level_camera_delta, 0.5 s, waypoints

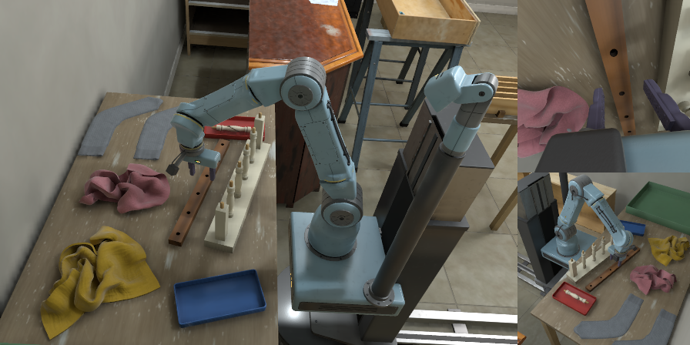R -122 913 923, 3 100 2, 95 -3 -30, 52. Camera 1758, 5 70 71, 100 -8 0

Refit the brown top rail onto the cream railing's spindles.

R498515499498494503500
